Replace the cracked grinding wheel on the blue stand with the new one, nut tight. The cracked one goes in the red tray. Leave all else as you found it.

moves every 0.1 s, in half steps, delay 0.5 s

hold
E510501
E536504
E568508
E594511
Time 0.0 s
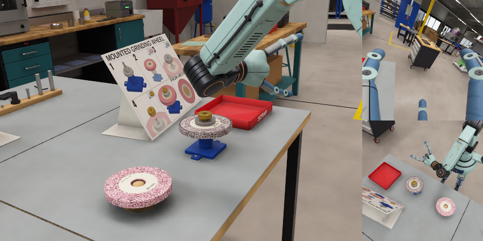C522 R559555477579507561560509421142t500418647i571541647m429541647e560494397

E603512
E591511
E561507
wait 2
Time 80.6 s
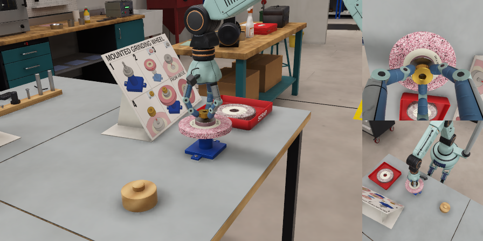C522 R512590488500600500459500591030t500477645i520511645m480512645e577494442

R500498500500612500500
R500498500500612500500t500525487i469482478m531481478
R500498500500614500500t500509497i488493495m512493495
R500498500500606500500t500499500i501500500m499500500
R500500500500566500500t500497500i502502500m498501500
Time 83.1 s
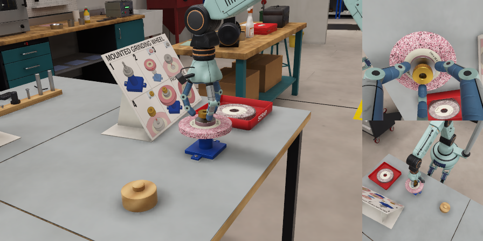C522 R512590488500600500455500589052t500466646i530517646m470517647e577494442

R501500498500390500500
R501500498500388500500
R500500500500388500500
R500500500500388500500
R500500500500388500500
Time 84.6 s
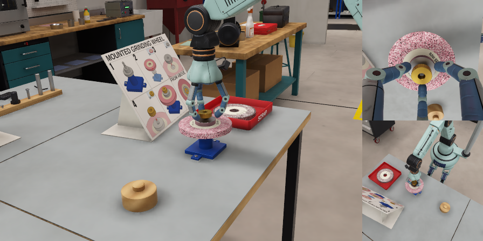C522 R512590488500600500543500410045t500470646i527515646m474515647e577494442

R500500500500508500500t500535478i460477465m540477464
R500498500500546500500i461477466m539477465
R500498500500588500500i461478467m538477466
R501498498500608500500
R501498498500612500500
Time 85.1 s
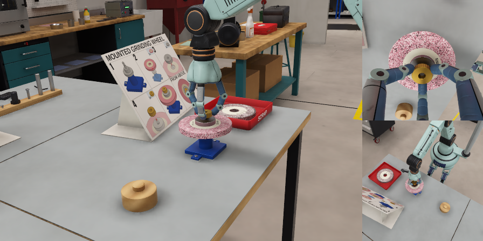C522 R512590488500600500567500426030t500476645i520511644m481511644e577494442

R501498498500610500500
R501498498500610500500
R503498500500612500500
R503498500498614499500
R503498500498612499500
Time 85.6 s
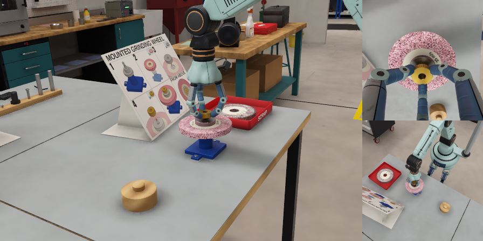C522 R512590488500600500489500401029t500476644i519511644m481511644e577494442

R503498500500614500500
R502498497500612500500
R502498497500612500500
R502498497498612499500
R502498497498612499500
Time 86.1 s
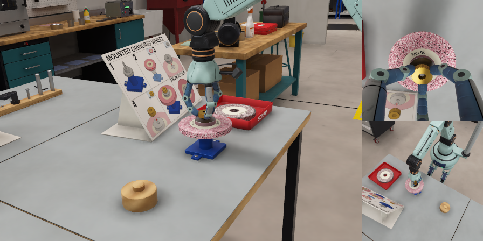C522 R511591488500600500413500450029t500476644i519512644m481511644e577494443

R502498497500612500500
R502498497500610500500
R502498497500610500500
R502498497500614500500
R501498496500612500500
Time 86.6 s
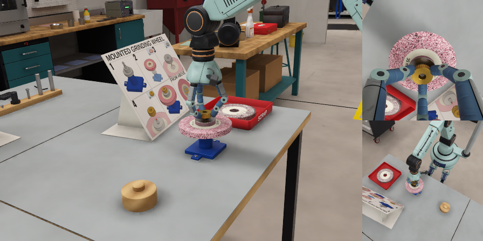C522 R511591489500600500419500559029t500477644i519512644m481511644e577494443

R501498496498610499500
R501498496500610500500
R501498496500612500500
R501498496500612500500
R500498497500612500500t500525486i469481477m531481477
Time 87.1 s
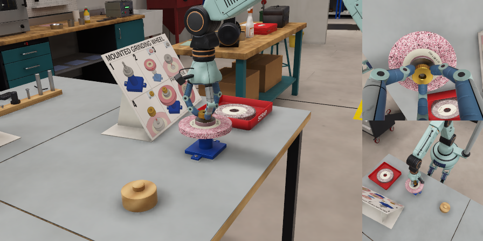C522 R512591489500600500510500599029t500477644i519512644m481512644e577494442

R500498497500610500500t500509496i488493494m512493494
R500498497500602500500t500499500i500501500m499500500
R500498497500566500500t500497500i501502500m497501500
R500498497500526500500t500496500i502503500m496502500
R500500500t500491501i507505501m490504501
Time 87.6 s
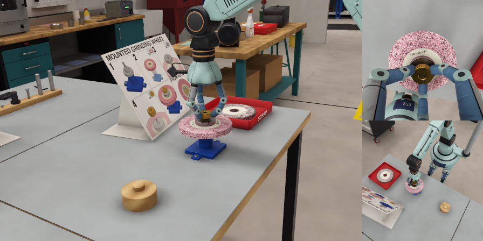C522 R512591488500600500591500542030t500476644i520511644m481512644e577494442

Ri508505501
Rt500495501m494503501
R500500500t500498501i503501501
R500500500500474500500m499501501
R500500500499430502500
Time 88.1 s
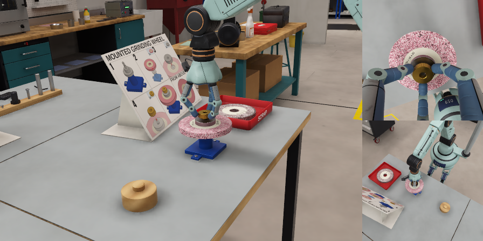C522 R512591488500600500600500503046t500468645i526516645m474515645e577494442

R500500500499398502500
R500500500500390500500
R500500500500388500500
R500500500500386500500
R500500500500390500500
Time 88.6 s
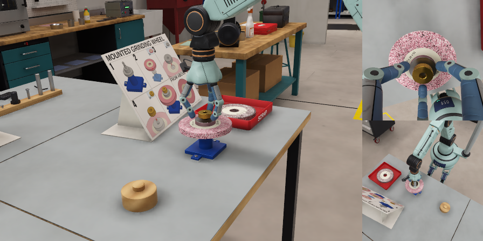C522 R512591488500600500596500526055t500465646i531518647m470518646e577494442

R500500500500388500500
R500500500500388500500
R500500500500388500500
R500500500498388499500
R500500500498388499500
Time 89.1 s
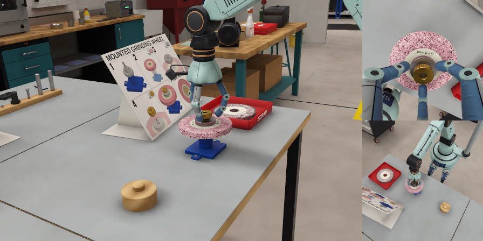C522 R512591488500600500526500596055t500465646i531518647m470518647e577494442

R500500500500386500500
R500500500500388500500
R500500500500390500500
R500500500500390500500
R500500500500388500500
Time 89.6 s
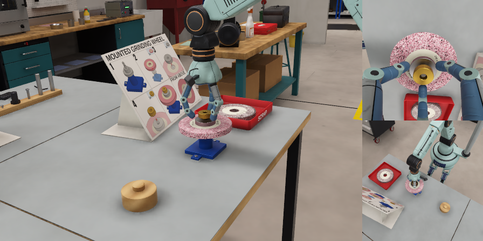C522 R512591488501600500422501563055t500465646i531518647m470518647e577494443

R500500500500388500500
R500500500500386500500
R500500500500388500500
R500500500500390500500
R500500500500390500500
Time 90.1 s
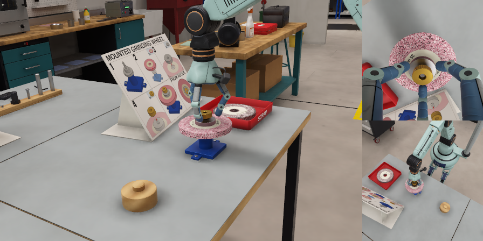C522 R512591488500600500406500465055t500465646i531518647m470518647e577494442

R500500500500390500500
R500500500500390500500
R500500500500388500500t500511500i490494500m510494500
R500500500500386500500
R500500500500412500500t500503499i495497498m505497498
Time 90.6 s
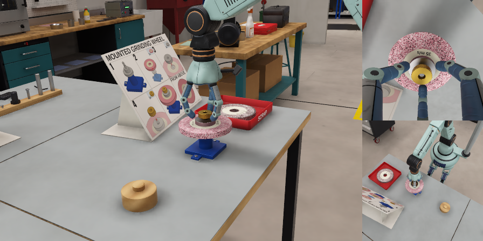C522 R512591488500600500473500404055t500465646i531518647m470518647e577494442

R500500500500456500500t500515494i480488490m520488490
Rt500528486i467481477m533481477
Rt500537477i458476464m542476464
hold
Rm540477465
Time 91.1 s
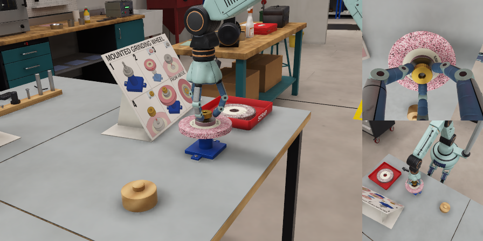C522 R512591488500600500567500426036t500473646i522513646m479513646e577494442

hold
R501496498
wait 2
R501496498500546500500
R501496498500592500500
R501496498500612500500
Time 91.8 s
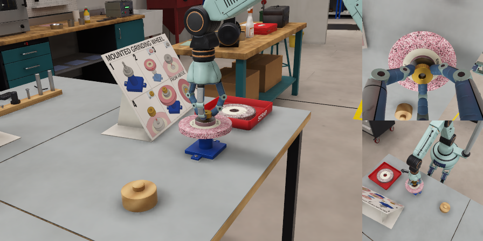C522 R512591488500600500568500427030t500476645i520511644m481511644e577494442

R501496498500612500500
R501496498500612500500
R502496497500614500500
R504496498500614500500
R504496498500612500500
R502496497498612499500
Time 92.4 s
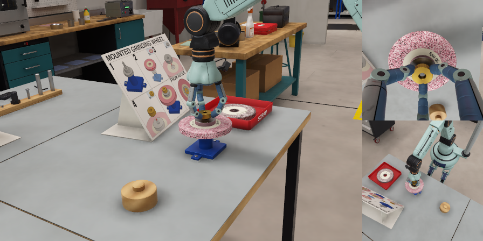C522 R511591488500600500490500400030t500476645i520511644m482512644e577494442

R502496497498612499500
R502496497500612500500
R502496497500614500500
R503496495500612500500
R503496495500612500500
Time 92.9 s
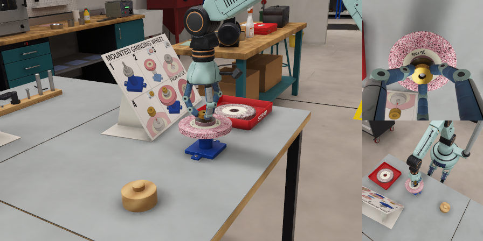C522 R511591488500600500409500459030t500476645i519511644m481511645e577494442

R501496496500612500500
R501496496498614499500t500534479m540475464
R501496496498614499500
R501496496500614500500
R501496496500612500500
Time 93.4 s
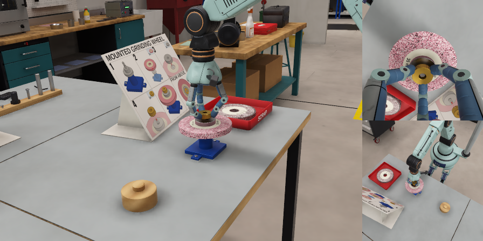C522 R512591489500600500418500558030t500477644i520512644m481512645e577494442

R501496496500610500500
R501496496500612500500t500533479i460477465
R501496496500612500500
R501496496500616500500i460477466m539475465
R500496497500612500500t500526486i467481477m532480477
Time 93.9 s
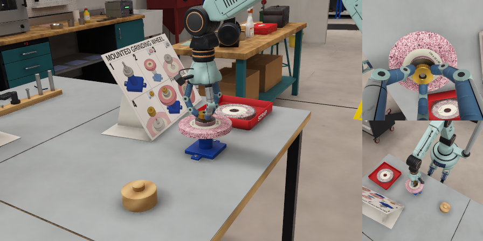C522 R512591488500600500499500600029t500477645i520512645m481512645e577494443

R500496497500612500500t500509496i487493494m512492494
R500496497502606501500t500499500i500501500m499500500
R500498497502568501500t500497500i502502500m497501500
R501498498500526500500t500496500i503503500m496502500
Rt500492501i505504500m491504501
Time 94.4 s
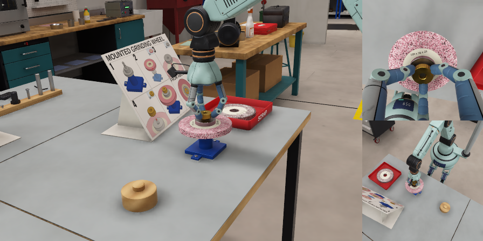C522 R512591488500600500586500552030t500477645i520512645m482512645e577494442

R500500500t500493501i506504500m492503501
Rt500496501i504502501m494502501
hold
R500502500
Rt500499500
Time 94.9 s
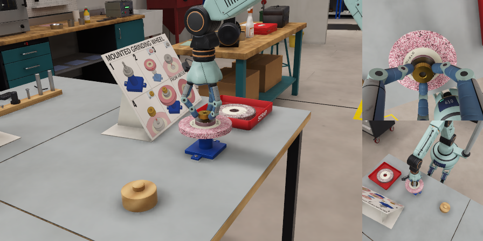C522 R512591488500600500600500503041t500471645i525515646m477515645e577494442

hold
hold
R500500500500454500500
R499500502500408500500
R499500502500388500500
R500502500500386500500
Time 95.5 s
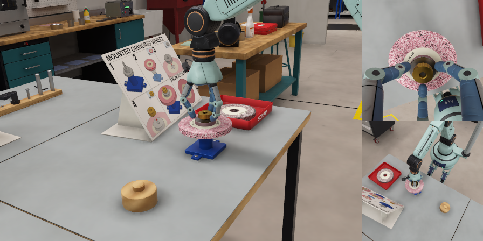C522 R512591488500600500600500503051t500466646i529517647m471517646e577494442

R500502500500390500500
R500500500498388499500
R500500500498388499500
R500500500500390500500
R500500500499388502500
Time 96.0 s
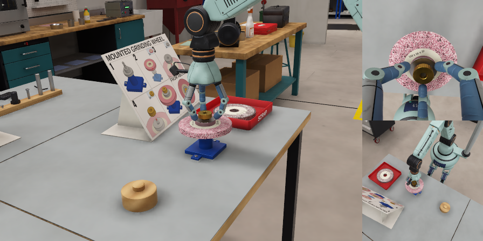C522 R512591488500600500571500571052t500466646i529517647m471517646e577494442

R500500500500386500500
R499500502500390500500
R500500500498388499500
R500500500498388499500
R500500500500390500500
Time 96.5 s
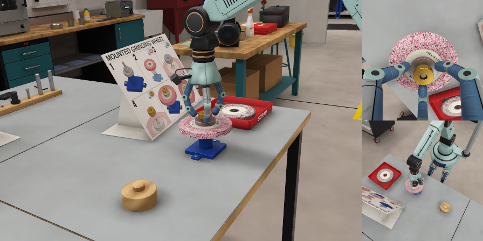C522 R512591488500600500474500597052t500466646i529517647m471517646e577494442

R500500500500388500500
R500500500500390500500
R498500499500388500500
R500500500500390500500
R500500500500388500500
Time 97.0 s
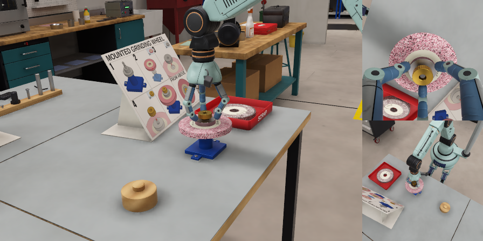C522 R512591488501600500403501526052t500466646i529517647m471517646e577494443

R500500500500388500500
R500500500500390500500
R500500500500390500500
R500500500500390500500
R500500500500390500500t500505500i495497500m504497500
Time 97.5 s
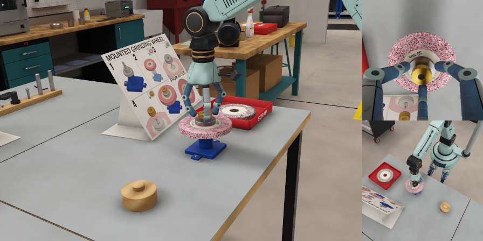C522 R512591488500600500429500430052t500466646i529517647m471517646e577494442

R500500500500390500500t500503500i496497499m504497499
R500500500500394500500t500516495i480488492m520488492
R500500500500434500500t500504500i496498500m503498500
Rt500502501i503502502m500500502
Rt500510497i486491494m513494495
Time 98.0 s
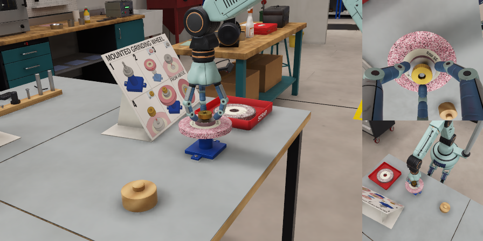C522 R512591488500600500524500403050t500467646i528516647m472516646e577494442

Rt500526487i468481478m531483479
R500502500500508500500t500535477i458476463m540477464
R500500500500546500500t500534478i460476464m539478465
R500498500500588500500t500531481i462478469m536479470
R500498500500608500500t500525486i467481476m531481477
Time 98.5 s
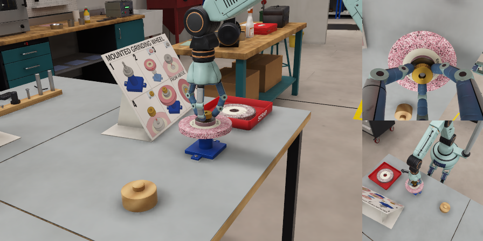C522 R512591488500600500568500427033t500475646i522513646m480511645e577494442

R500498500500612500500t500526485i466481475
R501498498500612500500t500530482i462479470m535479471
R501498498500610500500t500533479i460477465m538477466
R501498498500612500500
R501498498500612500500
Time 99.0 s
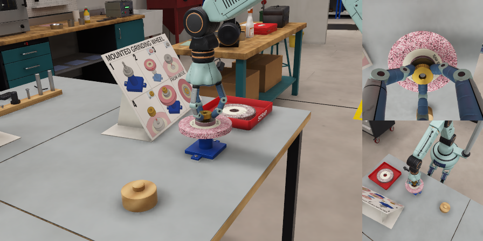C522 R511591488500600500510500400030t500476644i521511645m481511644e577494443

R501498498500612500500
R501498498500612500500
R500498497500610500500
R501498496500612500500
R501498496500612500500
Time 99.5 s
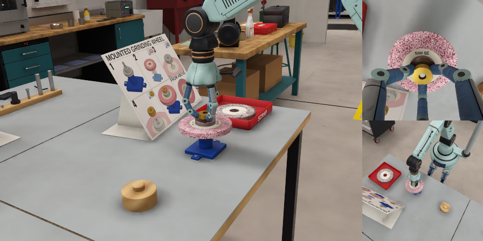C522 R511592488500600500426500433030t500476644i520511645m481511644e577494443

R501498496500610500500
R500498497500612500500
R500498497500612500500
R498498496500612500500
R498498496500612500500
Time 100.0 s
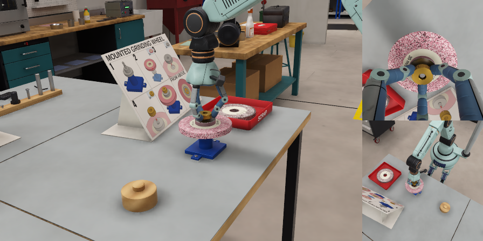C522 R511592489500600500405500530030t500476644i519512644m481510644e577494443

R498498496500612500500
R498498496500610500500
R498498496500612500500
R497498498500612500500
R497498498502600501500
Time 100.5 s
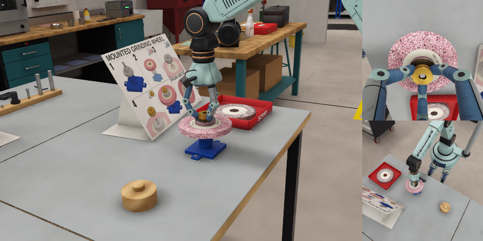C522 R512592489501600500478500598030t500477644i520512645m481511644e577495443

R497498498502586501500
R497498498500566500500t500532480i458480465m536473466
R496498499500546500500i456482465m533471467
R497498500500526500500i455484465m531469467
hold
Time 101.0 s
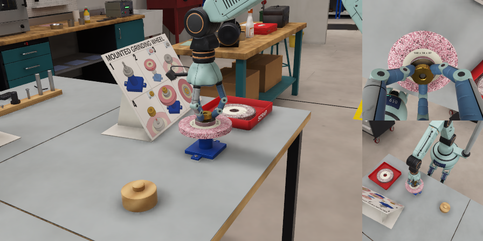C522 R512592488500600500570500571029t500477644i521510645m483513644e577494443

Ri454486465m531468467
hold
R497498500500506500500i454486465m531467466
R497498500500532500500
R497498500500556500500i454487465m531466466
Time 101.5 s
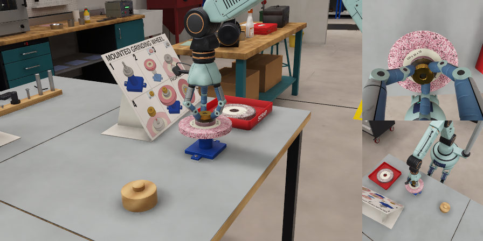C522 R512592488500600500591500542030t500477644i523507644m485516644e577494443

R497498500500544500500
Rt501532480i453488465m530465465
hold
Rt501532480i453490465m529463465
Rt501525486i460489473m528469472
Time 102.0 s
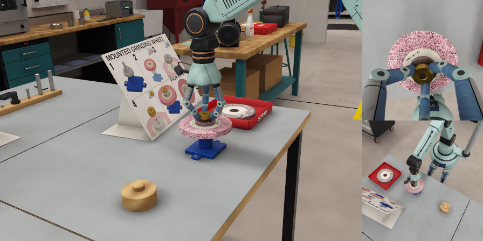C522 R512592488500600500597500522030t500477644i523507644m485515644e577494443

Rt500509496i486496494m511490494
Rt500499500i501500500m499500500
Rt500497500i502502500m497501500
Rt500495500i503503500m495501500
Rt500490501i506508501m489502501
Rt500492502i505508502m487503502
Ri503507501m490500502
